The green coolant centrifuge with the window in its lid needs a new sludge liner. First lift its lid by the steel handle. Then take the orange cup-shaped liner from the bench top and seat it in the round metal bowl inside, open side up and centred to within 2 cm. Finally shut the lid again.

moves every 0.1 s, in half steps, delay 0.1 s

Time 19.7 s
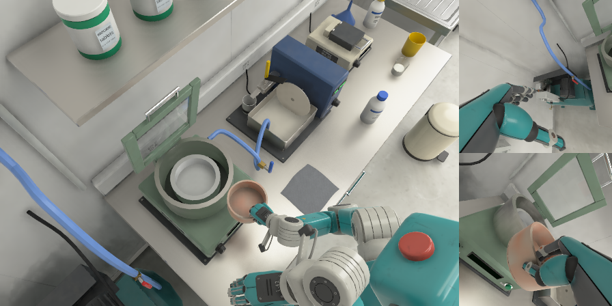C562 R516731316487598515434480572000t512526581i513534583m504530579r493529580l482532572e579725312 L512638259501600500600499506063t510508581i514431582m503430583r492430580l481431568e544635221

R420478562500494502500t499527482m500497498r500497498
R418496564500494502500
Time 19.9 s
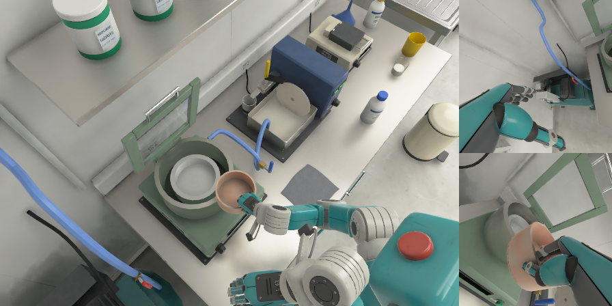C562 R508727322486598514433480571000t512526581i513534583m504530579r493529580l482532572e570723314 L512638259501600500600499506063t510508581i514431582m503430583r492430580l481431568e545635221

R419512566502494500500
R420526564502492500500
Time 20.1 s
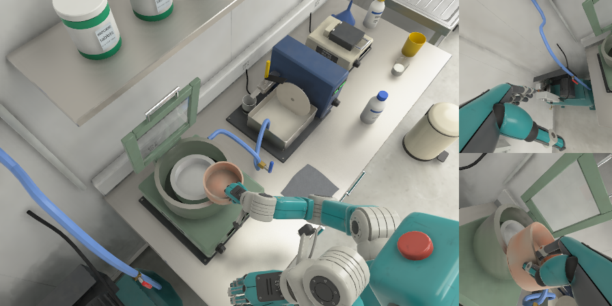C562 R499727329486598514431480570000t512526581i513534583m504530579r492529580l482532572e564720317 L512638259500600500600500506063t510508581i514431582m503430583r492430580l481431568e545635220

R426536561500492502500
R437544553500494502500
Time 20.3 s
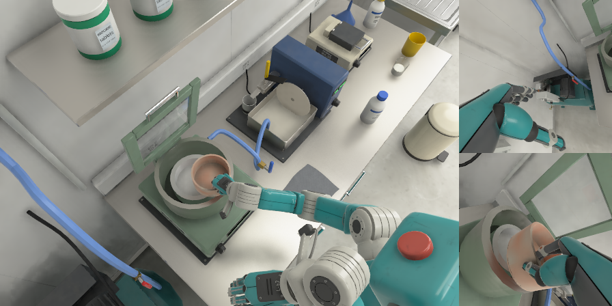C562 R490729336486598514429481568000t512526581i513534583m505530579r492529580l482532572e558717318 L512638259500600500600500506063t510508581i514431582m503430583r492430580l481431568e545635220

R449548540502496502500t498527483m499496498r501496498
R470544522
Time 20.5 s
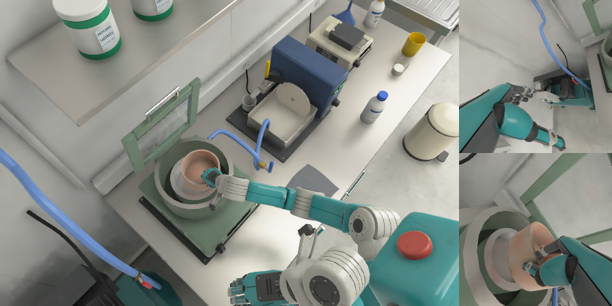C562 R482734342486598513428481567000t512526581i513534583m504530579r492529580l482532572e553714319 L512638259500600500600500506063t510508581i514431582m503430583r492430580l481431568e545635220

R489534508
R500518500
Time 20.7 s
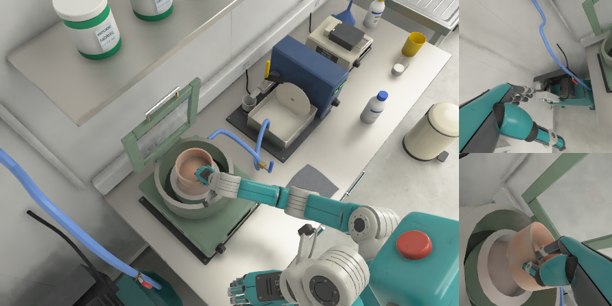C562 R478738345485598513427480566000t511526581i513534583m505530580r491529580l482532572e550712318 L512638259501600500600500506063t510508581i514431582m503430583r492430580l481431568e545635220

Ri498481489m499495497
hold
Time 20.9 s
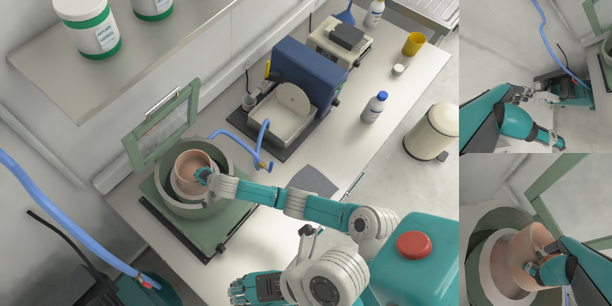C562 R478741346485598513427480566000t511526581i513534583m504530580r491529580l482532572e549712317 L512638259500600500600500506063t510508581i514431582m503430583r492430580l481431568e545635220

hold
hold
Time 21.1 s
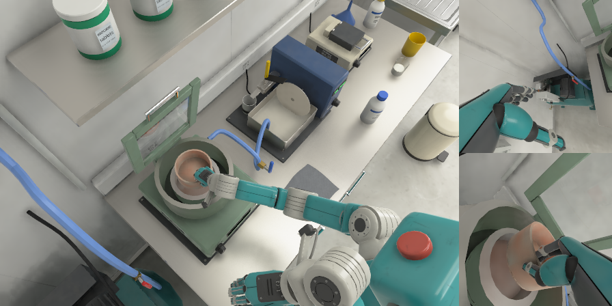C562 R478741346485598514427480566000t511526581i514534583m503529579r491529580l482532572e549712317 L512638259500600500600500506063t510508581i514431582m503430583r492430580l481431568e545635220

hold
R506496497
hold
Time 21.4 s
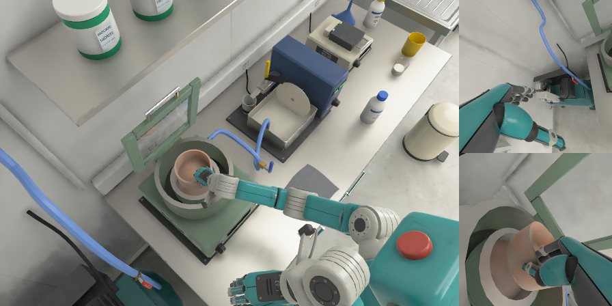C562 R478741346485598514427480566000t511526581i514534583m503529579r491529580l482532572e549712317 L512638259501600500600499506063t510508581i514431582m503430583r492430580l481431568e545635220

hold
hold
R504506497
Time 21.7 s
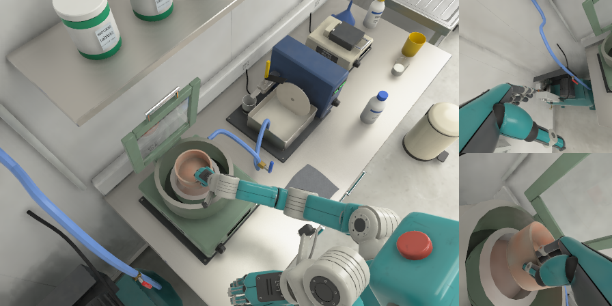C562 R478741346485598514427480566000t511526581i514534583m503529579r491529580l482532572e550712317 L512638259501600500600499506063t510508581i514431582m503430583r492430580l481431568e545635220

R504518497
R501534496
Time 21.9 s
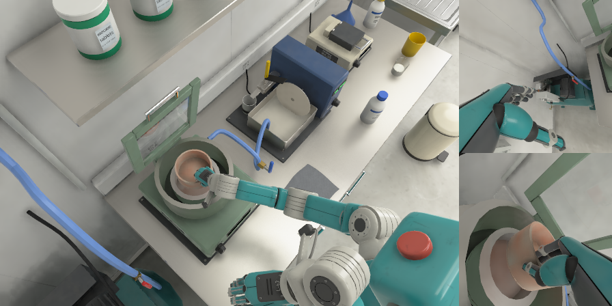C562 R478742346485598514427480566000t511525581i514534583m503529579r491529580l482532572e549712317 L512638259501600500600500506063t510508581i514431582m503430583r492430580l481431568e545635220

R501548496
R502554498
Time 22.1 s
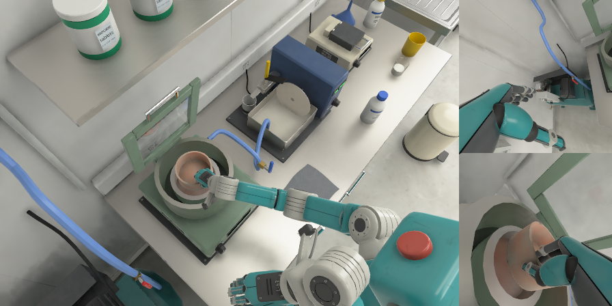C562 R478745346485598514427480566000t511526581i514534583m503529579r491529580l482532572e549713316 L512638259501600500600499506063t510508581i514431582m503430583r492430580l481431568e545635220

R504550497
R505538495
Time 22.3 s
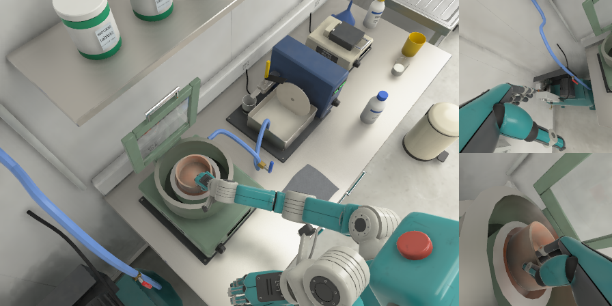C562 R477751346485598514427480566000t511525581i514534583m503529579r491529580l482532572e548712315 L512638259501600500600499506063t510508581i514431582m503430583r492430580l481431568e545635220

R505524495
R506512497t497527483i498482490m501496497r502495498l499499500
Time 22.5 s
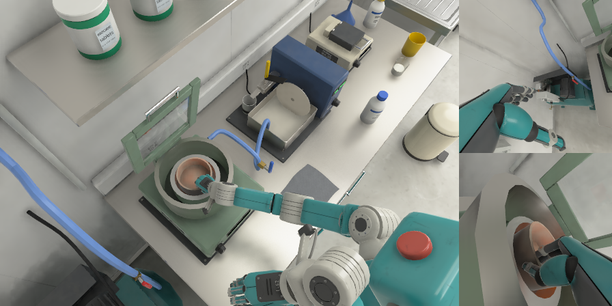C562 R477756345485598514427480566000t511525581i514534583m503529579r491529580l482532572e546712314 L512638259501600500600499506063t510508581i514431582m503430583r492430580l481431568e545635220

R506506497
R506502497
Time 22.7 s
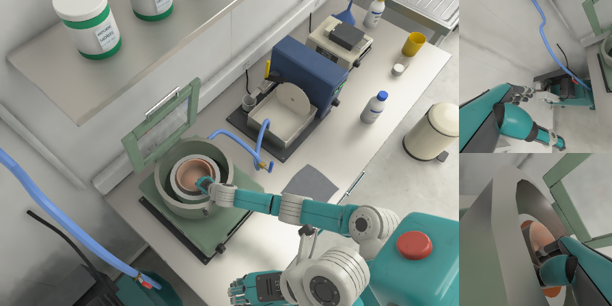C562 R477758345485598514427480566000t511525581i514534583m503529579r492529580l482532572e545711313 L512638259501600500600499506063t510508581i514431582m503430583r492430580l481431568e545635220

Rm501496496r501496498l501498499
hold
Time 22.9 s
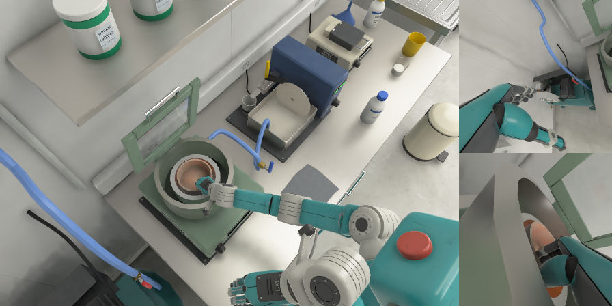C562 R477758346485598514427480566000t511526581i514534583m502529579r493529581l481532572e545711313 L512638259500600500600500506063t510508581i514431582m503430583r492430580l481431568e545635220

hold
Rt497515494i499490496m500497499r500498499l500499500
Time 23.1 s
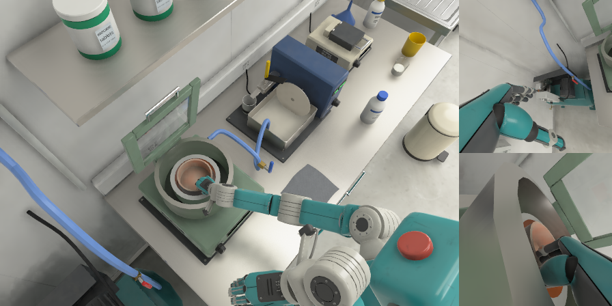C562 R477759346485598514427480566000t511526581i514534583m503530579r493529581l482532572e545711313 L512638259500600500600500506063t510508581i514431582m503430583r492430580l481431568e545635220

Rt499500500i500499500m499500500r499500500l500501500
R506498497t500498500i501502500m499502500r500502500
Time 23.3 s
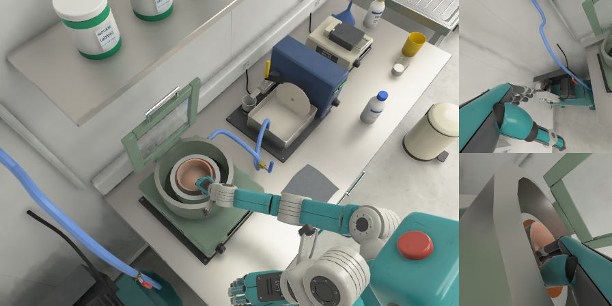C562 R477758346485598514427480566000t511526581i513535583m503530579r493529581l481532572e545711313 L512638259501600500600500506063t510508581i514431582m503430583r492430580l481431568e545635220

R506496497t500496500i501504500m500504500r501504500l500504500
R507488497t500489500i500511499m498511501r501512500l499513500
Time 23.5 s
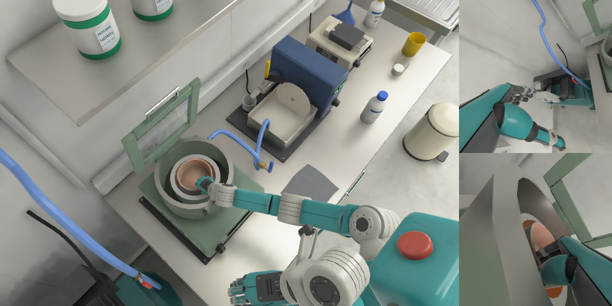C562 R477758346485598514427480566000t511525582i513537584m502531579r492531581l481533572e545711313 L512638259501600500600499506063t510508581i514431582m503430583r492430580l481431568e545635220

R507472497502500502500t499482500i500517497m499515502r500519500l502522499
R506446499505500507500t499480500i501514497m500513503r500518500l501517499
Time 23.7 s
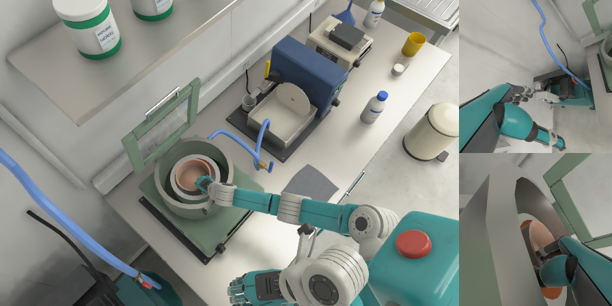C562 R477758346485598513427480566004t511524581i513540585m502535579r493535581l481537572e545711313 L512638259501600500600499506063t510508581i514431582m503430583r492430580l481431568e545635220

R503422504510498510500t499484500i501506499m500509502r500510500l501508500
R498406509513498516500t500495500i500500501m500505501r500504499
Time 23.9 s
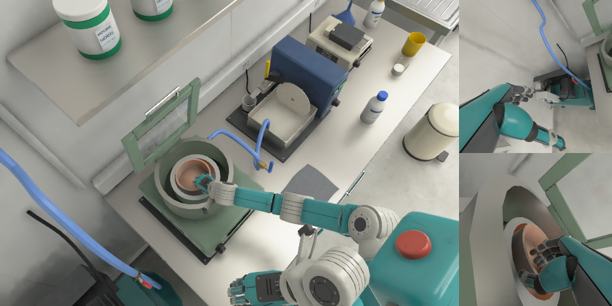C562 R477753346483597515428477565028t510511582i513551582m501546581r492547581l482552572e548713315 L512638259500600500600500506063t510508581i514431582m503430583r492430580l481431568e545635220

R495396515518498521500t500504501i500498501m501503501r499501499
R493394518521498525500t500506500l500499500
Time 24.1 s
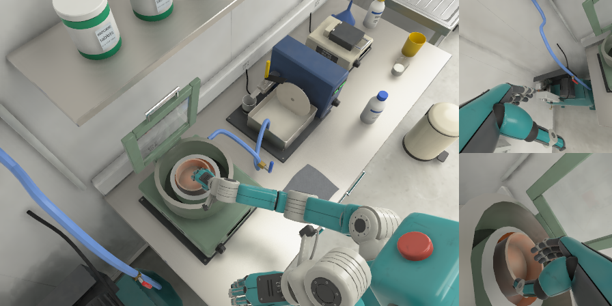C562 R476743347478596519428471563037t510504582i514552582m501549582r492551581l482553572e550713317 L512638259500600500600500506063t510508581i514431582m503430583r492430580l481431568e545635220

R493392516523498524500t500505500
R492392514521498525500e498482523
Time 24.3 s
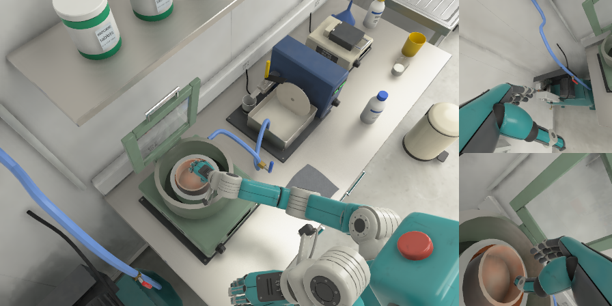C562 R475732349470592526431460560033t510508582i514551583m502551583r492551580l482553572e551713319 L512638259501600500600499506063t510508581i514431582m503430583r492430580l481431568e545635220

R494392513521498525500
R496392513521498525500
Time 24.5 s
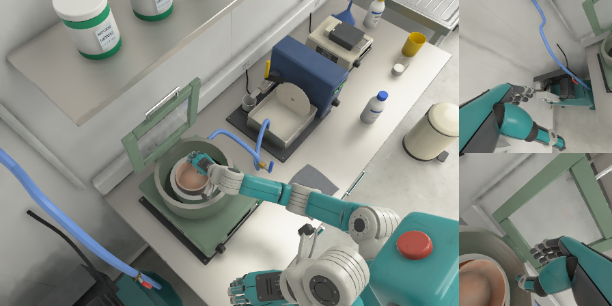C562 R473721351462586533434450556031t510510582i514551583m502551583r492551580l482552572e552711321 L512638259501600500600499506063t510508581i514431582m503430583r492430580l481431568e545635220

R496392513521498525500
R494392513521498525500
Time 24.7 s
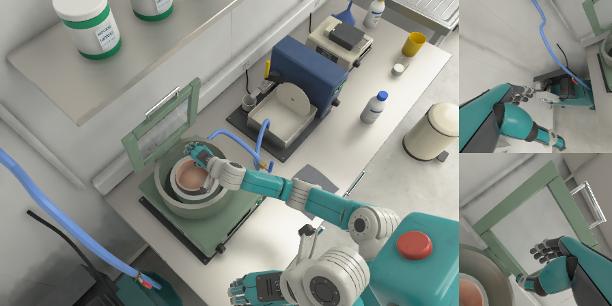C562 R472710353454580539439440552031t510511582i514551583m502551583r492551580l482552572e551709323 L512638259501600500600499506063t510508581i514431582m503430583r492430580l481431568e545635220

R494392513521498525500
R492392514521498525500
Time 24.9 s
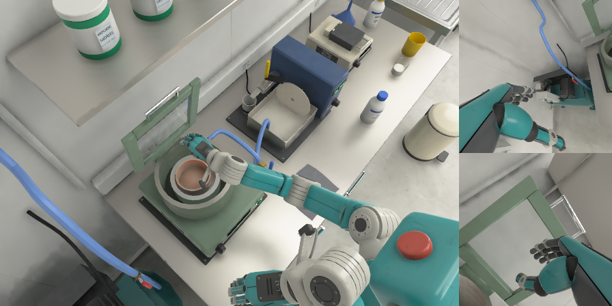C562 R471698355447573544444431546031t510511582i514551583m502551583r492551580l482552572e550707324 L512638259500600500600500506063t510508581i514431582m503430583r492430580l481431568e545635220

R491396516519498525500
R486398523521498527500
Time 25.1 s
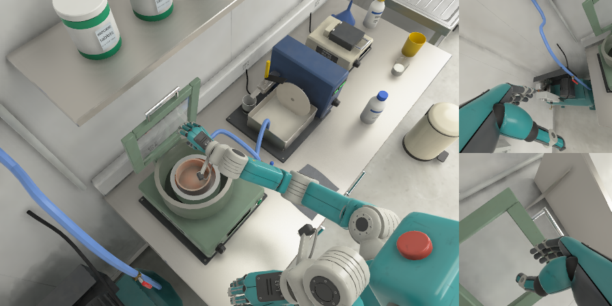C562 R470687357441564549450423541031t510511582i514551583m502551583r492551580l482552572e548703326 L512638259501600500600499506063t510508581i514431582m503430583r492430580l481431568e545635220

R479406530524498528500
R469432540521498525500
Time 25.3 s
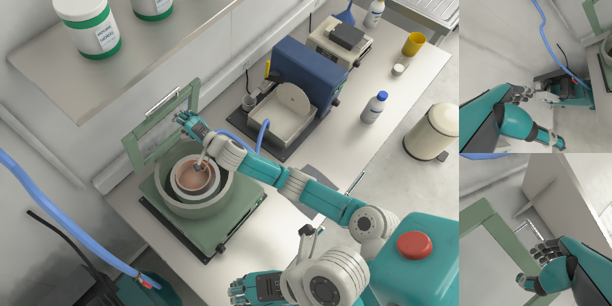C562 R468676360435555553458416534031t510511582i514551583m502551583r492551580l482552572e545699326 L512638259501600500600499506063t510508581i514431582m503430583r492430580l481431568e545635220

R461460544514498520500
R465484533508498513500
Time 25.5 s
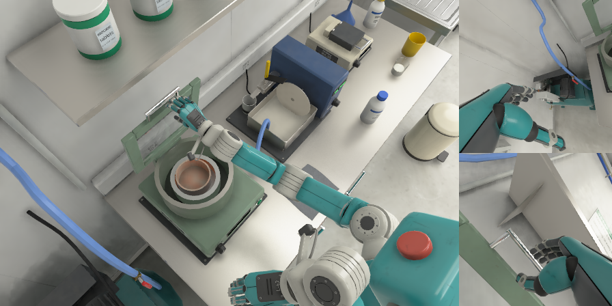C562 R464668364430544556466410527030t510511582i514551583m502551583r492551580l482552572e541694326 L512638259500600500600500506063t510508581i514431582m503430583r492430580l481431568e545635220

R477500517
R491504504
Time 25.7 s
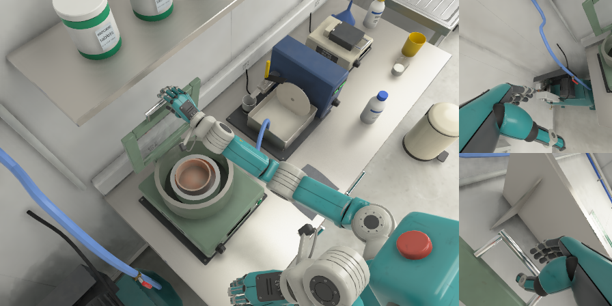C562 R460666369427539557470408524030t510511582i514551583m502551583r492551580l482552572e536688323 L512638259500600500600500506063t510508581i514431582m503430583r492430580l481431568e545635220

hold
hold
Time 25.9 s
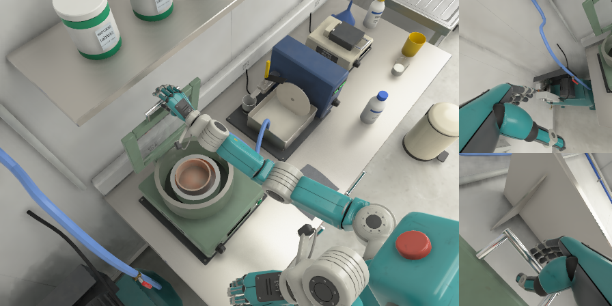C562 R457667370427538557470408524030t510511582i514551583m502551583r492551580l482552572e534685321 L512638259501600500600499506063t510508581i514431582m503430583r492430580l481431568e545635220

R511498496500500500500
hold
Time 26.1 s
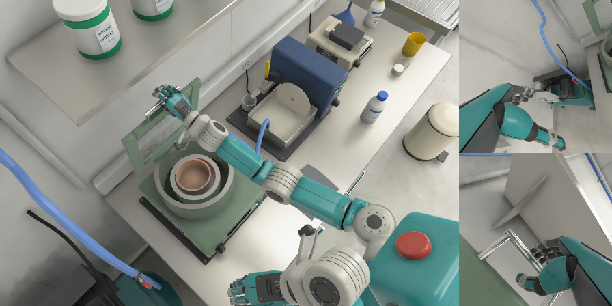C562 R457667370427538557470408524030t510511582i514551583m502551583r492551580l482552572e534684321 L512638259500600500600500506063t510508581i514431582m503430583r492430580l481431568e545635220

hold
hold
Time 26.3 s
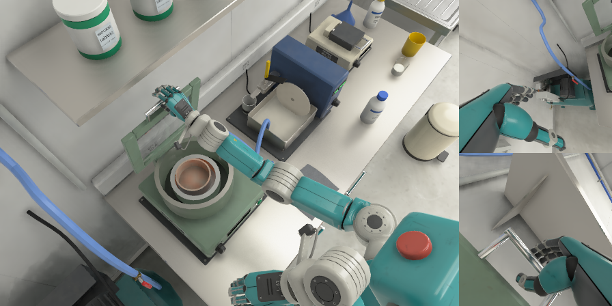C562 R457667370427538557470408524030t510511582i514551583m502551583r492551580l482552572e534684321 L512638259500600500600500506063t510508581i514431582m503430583r492430580l481431568e545635220

R511496494t500504500i500495500m500494499r500495500l500495500
hold
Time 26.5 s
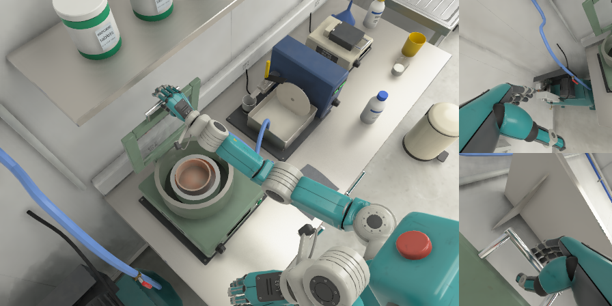C562 R457667370427538557470408524030t510511582i514551583m502551583r492551580l482552572e534684321 L512638259501600500600499506063t510508581i514431582m503430583r492430580l481431568e545635220

Rt500504500i500495500m500494500r500495500l500495500
Rt500504500i500495500m500495500r500495500l500495500
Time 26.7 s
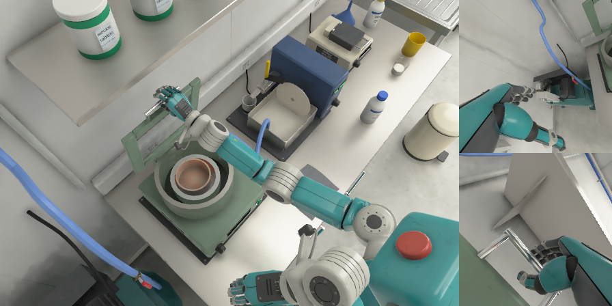C562 R457667370427538557470408524023t510514582i514547583m502546582r492547580l482548572e534685321 L512638259501600500600499506063t510508581i514431582m503430583r492430580l481431568e545635220

Rt500504500i500495500m500495500r500495500l500495500
R511498494t500504500i500494500m500495500r500495500l500495500
